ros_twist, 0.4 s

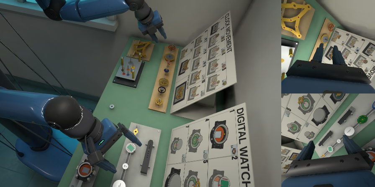R 468 -355 986, 60 -22 -77, -71 -59 -39, 94. L 637 171 1005, 56 12 -82, 82 -1 57, 32. Base. Camera 478 -520 1520, 8 58 -81, 100 -6 5

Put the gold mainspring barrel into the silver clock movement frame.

right_twist: {linear: {x: 0.000, y: 0.000, z: 0.000}, angular: {x: 0.00, y: 0.00, z: 0.00}}
right_gripper: {position: 0.094}
left_twist: {linear: {x: 0.105, y: 0.000, z: -0.021}, angular: {x: 1.35, y: 0.26, z: -1.36}}
left_gripper: {position: 0.032}
cmd_vel: {linear: {x: 0.000, y: 0.000}, angular: {z: 0.000}}
